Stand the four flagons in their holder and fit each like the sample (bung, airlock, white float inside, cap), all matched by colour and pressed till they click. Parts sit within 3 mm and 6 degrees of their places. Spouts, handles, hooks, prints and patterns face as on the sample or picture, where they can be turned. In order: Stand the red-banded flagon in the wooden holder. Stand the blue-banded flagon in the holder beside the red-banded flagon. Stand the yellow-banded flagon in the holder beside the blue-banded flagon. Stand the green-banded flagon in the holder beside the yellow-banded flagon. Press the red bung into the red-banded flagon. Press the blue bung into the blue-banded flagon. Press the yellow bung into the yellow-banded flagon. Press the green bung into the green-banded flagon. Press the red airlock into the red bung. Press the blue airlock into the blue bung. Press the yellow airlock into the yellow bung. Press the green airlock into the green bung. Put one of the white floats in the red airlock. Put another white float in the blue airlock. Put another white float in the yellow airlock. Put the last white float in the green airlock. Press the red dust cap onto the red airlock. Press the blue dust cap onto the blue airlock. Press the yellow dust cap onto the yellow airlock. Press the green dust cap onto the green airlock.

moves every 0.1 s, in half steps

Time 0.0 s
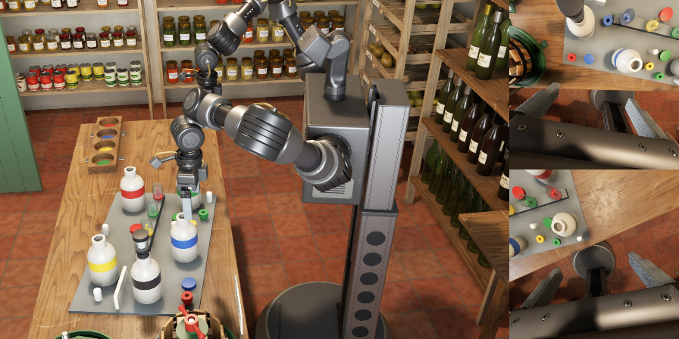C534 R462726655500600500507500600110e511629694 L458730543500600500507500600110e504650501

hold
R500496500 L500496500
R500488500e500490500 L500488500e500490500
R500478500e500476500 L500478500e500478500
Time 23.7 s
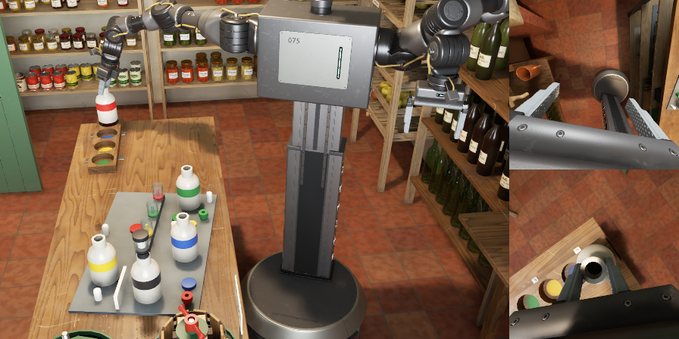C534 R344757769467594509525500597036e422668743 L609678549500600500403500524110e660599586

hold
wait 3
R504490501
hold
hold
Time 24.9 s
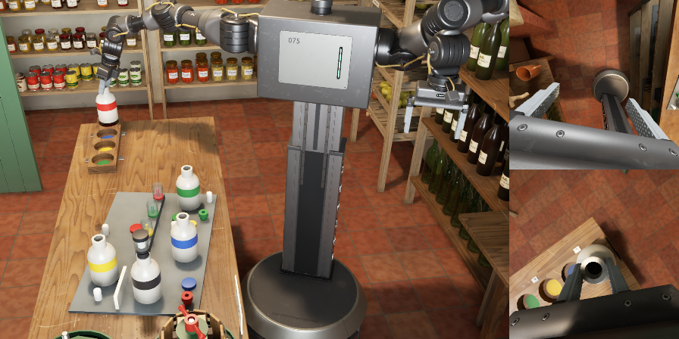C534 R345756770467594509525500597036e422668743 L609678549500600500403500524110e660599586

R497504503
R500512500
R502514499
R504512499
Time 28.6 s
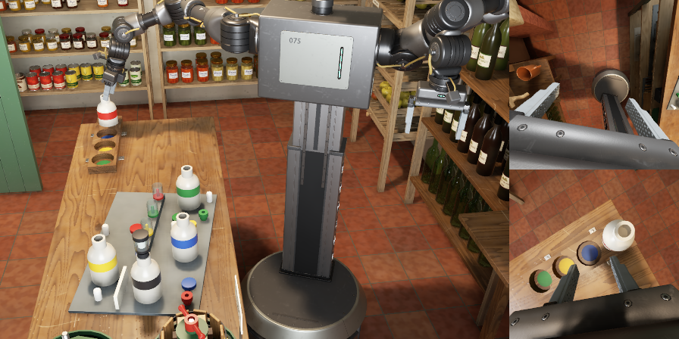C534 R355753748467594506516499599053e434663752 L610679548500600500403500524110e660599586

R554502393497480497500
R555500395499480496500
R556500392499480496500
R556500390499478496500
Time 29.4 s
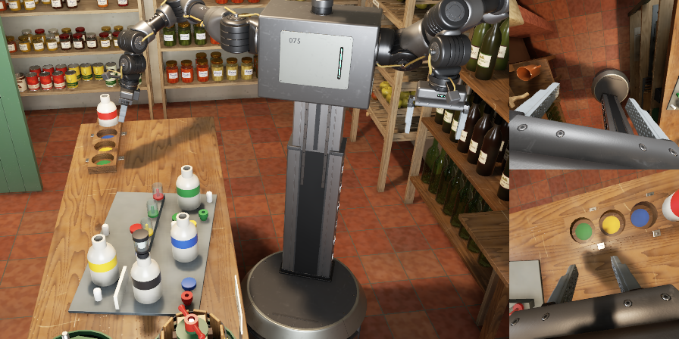C534 R377753704471596496485499599055e432661750 L610678548500600500403500524110e660599586

R554498393499474496500
R554500393499472496500
R555500395501474496500
R553498395501474496500e435504439
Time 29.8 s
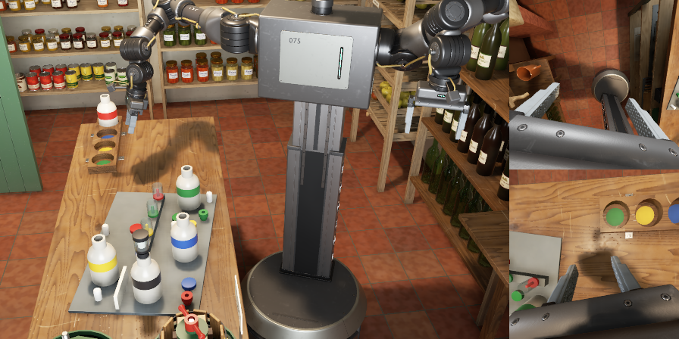C534 R389753682474596491467500594055e421660742 L610678549500600500403500524110e660599586

R553498395501474496500e432508429
R554498393501472496500
R555500395503472495500
R555498395503472495500
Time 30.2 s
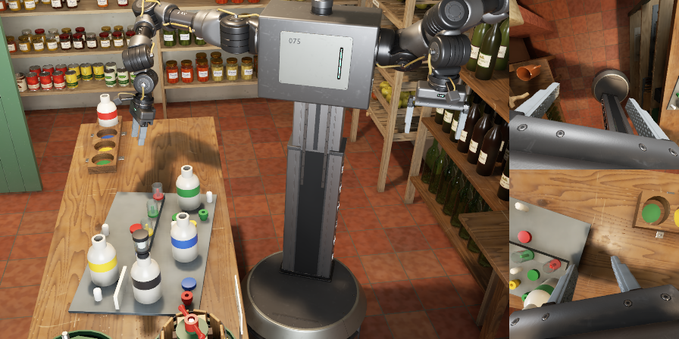C534 R400753661479597488449500586055e406661724 L610678549500600500403500524110e660599586

R556498392501474497500
R555498395501474497500
R555498395503474497500
R555498395503474497500
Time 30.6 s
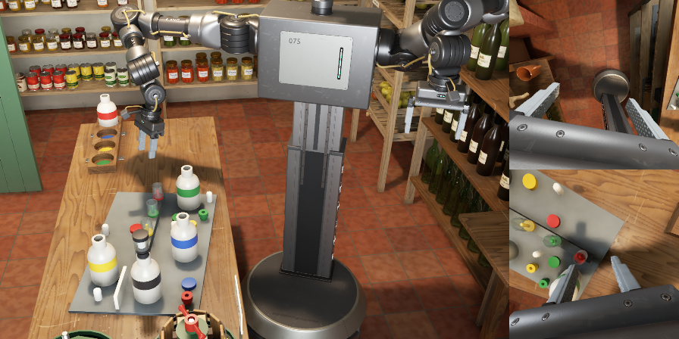C534 R411752639484598486434499575055e394662697 L610678548500600500403500524110e659599586

R555498395501476497500
R555498395501476497500e486500356
R555498395503476497500
R553496395503476497500
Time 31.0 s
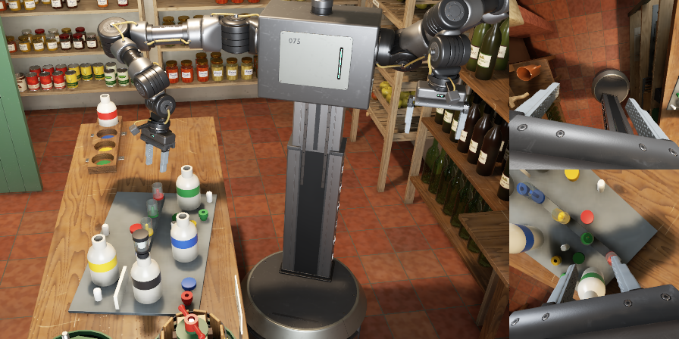C534 R422752617488598486422500563055e390662667 L610678548500600500403500524110e659599586

R556498397503478497500
R556498397501480497500
R554498397502482499500
R553498395502482499500
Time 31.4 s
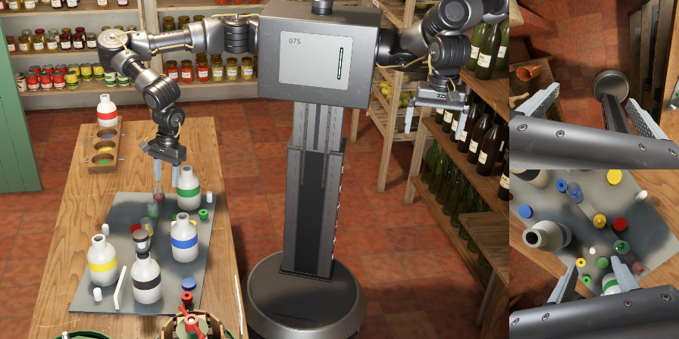C534 R432752599491599486415500552055e396662641 L610679548500600500403500524110e659599586

R555500395501482497500e545494396
R551504402499486498500
R544508415500488500500
R534514435500492500500
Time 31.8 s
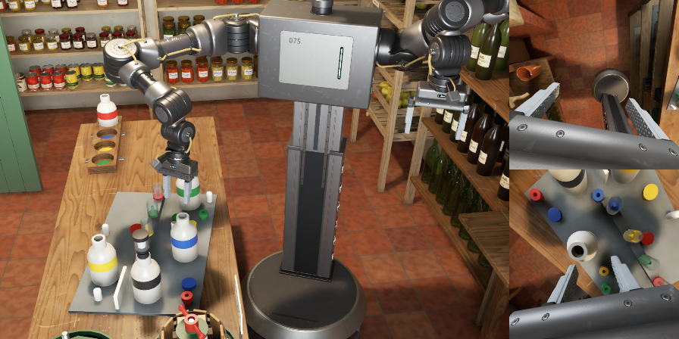C534 R443753576493599487409500541055e405662621 L610679548500600500403500524110e660599586

R524518455
R511516476500498500500
R504508492500498500500
R500502500
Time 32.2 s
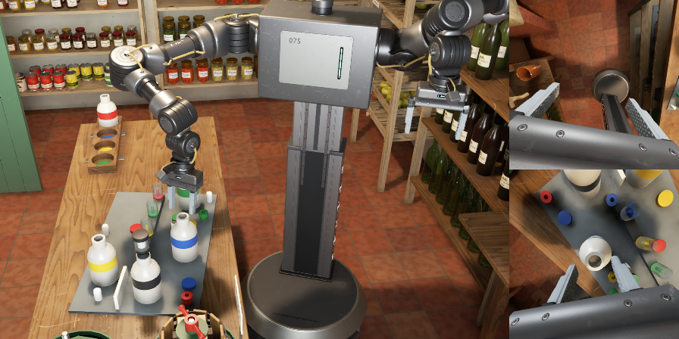C534 R447756569494599487408499539055e409664615 L610679548500600500403500524110e660599586

hold
hold
hold
hold
R498500501
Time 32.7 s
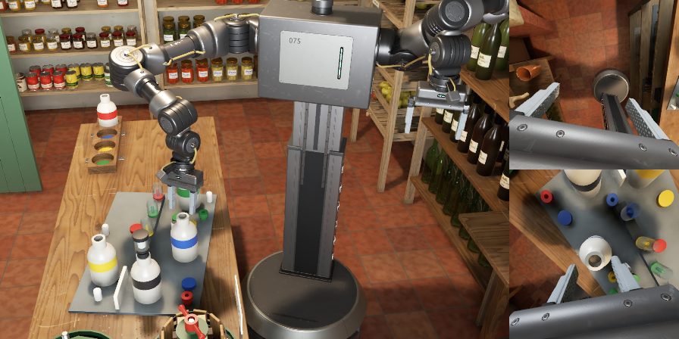C534 R447756570494599487408500539055e409664615 L610679548500600500403500524110e660599586

R496502501
hold
hold
hold
R500528500
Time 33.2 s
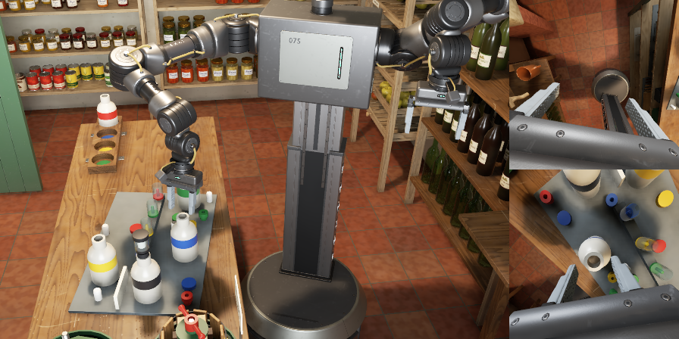C534 R446756570494599487408500539055e409665616 L610678548500600500403500524110e660599586

R502554499
R502560499
R499544498
R500524500
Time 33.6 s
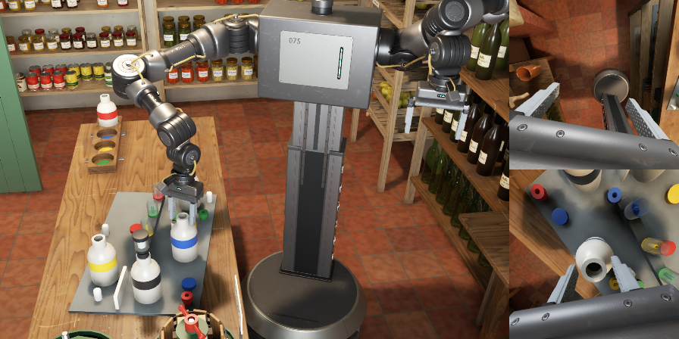C534 R446766569494599487408499539055e410671615 L610678548500600500403500524110e660599586

hold
hold
R500498500500500500469
hold
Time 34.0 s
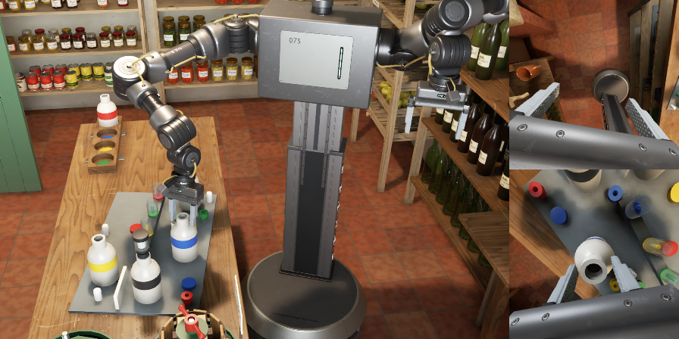C534 R447767570494599487408499539055e410672615 L610678549500600500403500524110e660599586

hold
hold
hold
hold
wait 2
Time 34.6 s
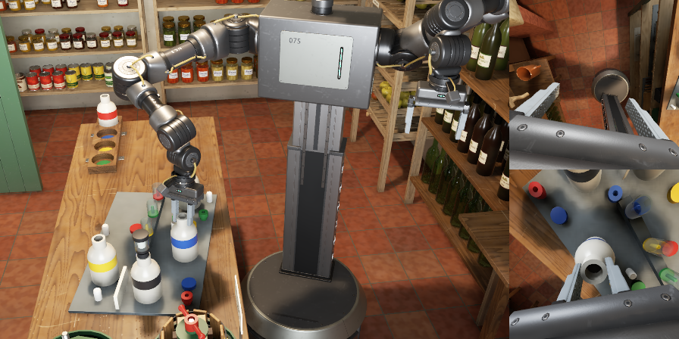C534 R447767569494599487408500539037e410672615 L610678548500600500403500524110e660599586

R495478506e490480507
R489458518498502501500e481466519
R477438541498504501500
R467436567500504500500
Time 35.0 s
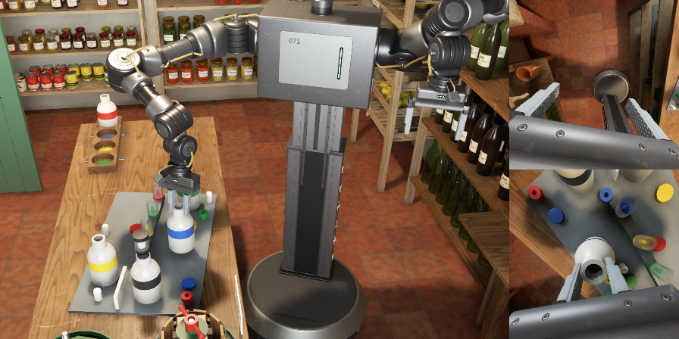C534 R443760575494599487409499540037e407667619 L610679548500600500403500524110e660599586

R457430583500506500500
R454428586500508500500
R451430585498508501500e457448591 Le501500502
R453436584498508501500e465440595
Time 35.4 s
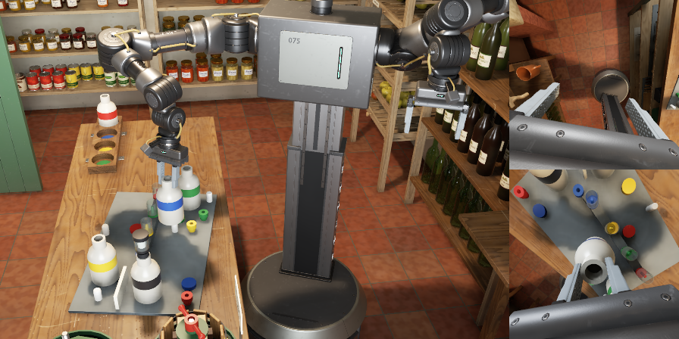C534 R433746592493599487411500545037e397659636 L610678548500600500403500524110e660599586

R452448588500510500500e468456604
R450464593500512500500e471482616
R447480598500512500500e478508624
R446490601500514500500e484518635
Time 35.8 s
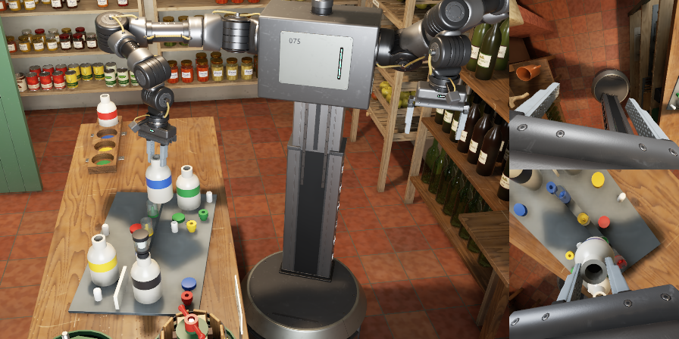C534 R423741611492599488415500552037e391654660 L610679548500600500403500524110e660599586

R444496602500514500500e492528641
R443496600500514500500
R446496601500514500500
R450496600500516500500
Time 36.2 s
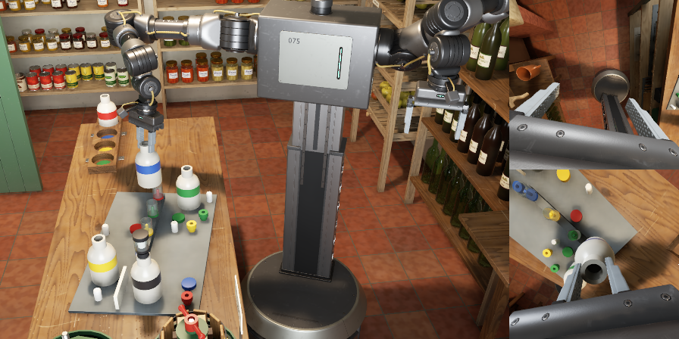C534 R411741632492599488420500561037e392661689 L610678548500600500403500524110e660599586

R452504595500516500500e533514624
R452514588500514500500e537494606
R454524581501512502500e536476587
R455528577501512502500e535474577
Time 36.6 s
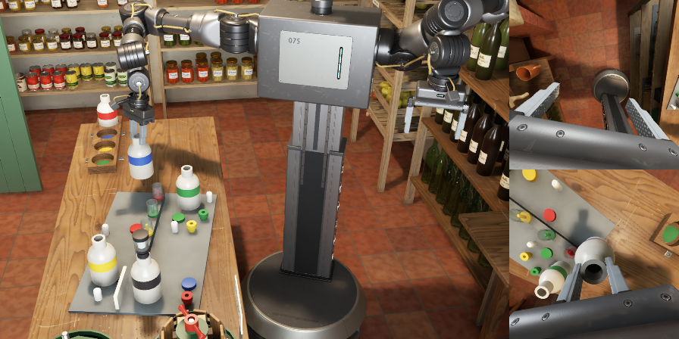C534 R401746650490599489427500568037e399661712 L610678549500600500403500524110e660599586

R455520583500514500500
R448508596500516500500
R448500602501516502500
R446500603501516502500
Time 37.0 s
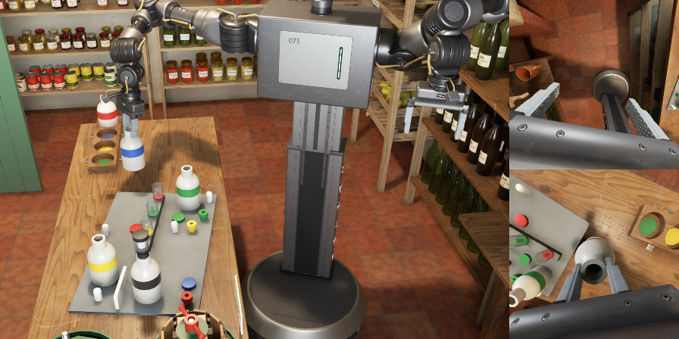C534 R390749669489599490434500575037e409658729 L610678548500600500403500524110e660599586

R446500601500516500500e550500560
R445502599500516500500
R447502598501516502500
R446502601503516501500
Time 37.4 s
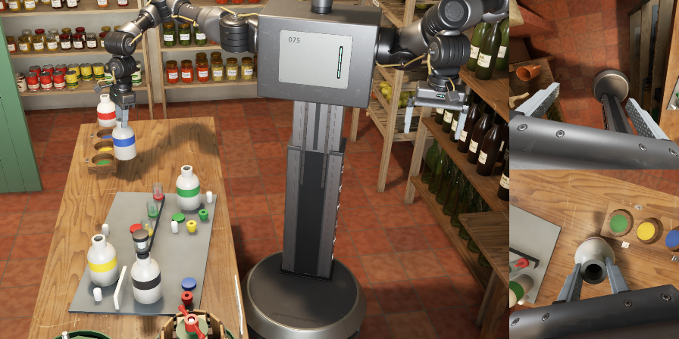C534 R379750690488599491443500582037e419658740 L610678548500600500403500524110e660598586

R448500600502516499500
R446500601500514500500
R446500601501514502500e517502515
R446500601501514502500
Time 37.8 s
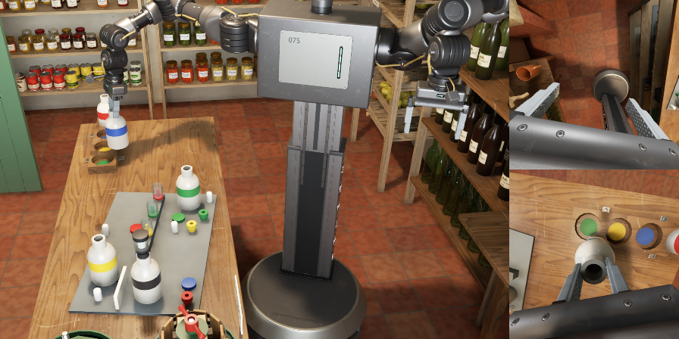C534 R369752708488599492451501587037e423657744 L610678549500600500403500524110e660598586

R446500597501512502500
R446500597501512502500
R446500597503510501500
R448500594503510501500
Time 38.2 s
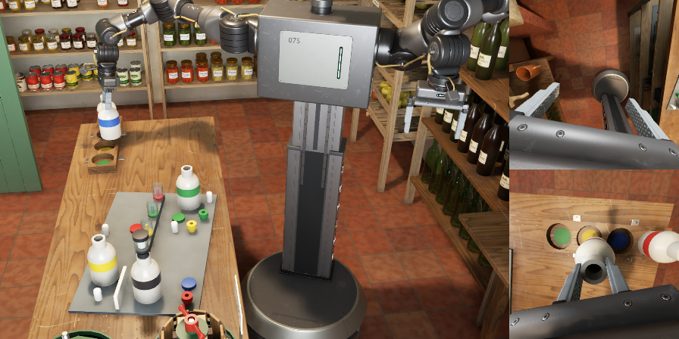C534 R356753731487599493459501591037e422658743 L610678549500600500403500524110e660598586

R452502586503508501500
R461506571501506502500e466528467 Le500502500
R474510550502504499500e471530469
R485512532502504499500e477524474
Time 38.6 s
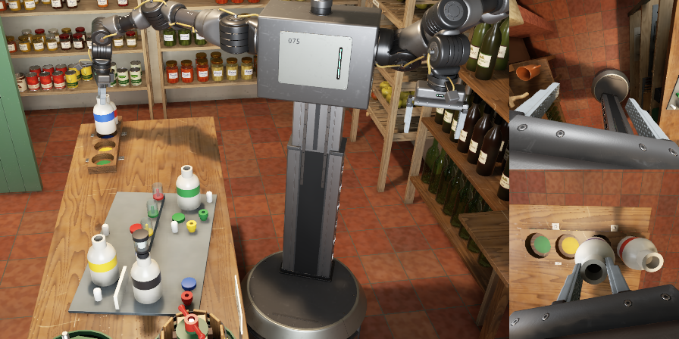C534 R348756744487599494462500593037e415663736 L609678549500600500403500524110e660599586

R492506515e486512483
R499496504e496502495
Re500498500
hold
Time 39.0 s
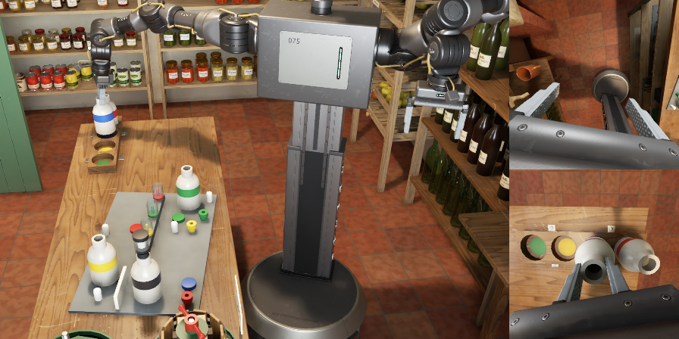C534 R348757746487599495463500593037e413665734 L609678549500600500403500524110e660599586

hold
R502504499499500503500
R503512497
R504514499
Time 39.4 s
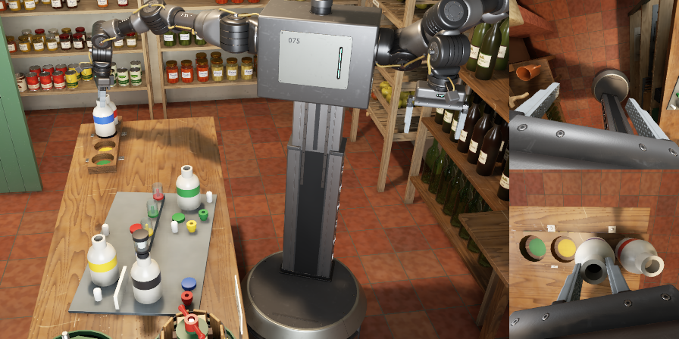C534 R348760745486599494463500593037e414666734 L609678549500600500403500524110e660599586

R504512501
R503514501
R501518497
R501518497
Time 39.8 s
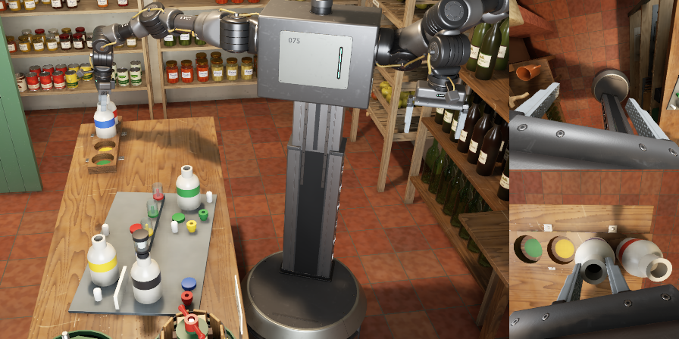C534 R348765745486599494463500593037e413669733 L610678549500600500403500524110e660599586

R501516497
R502512499
R502508499
R502502499
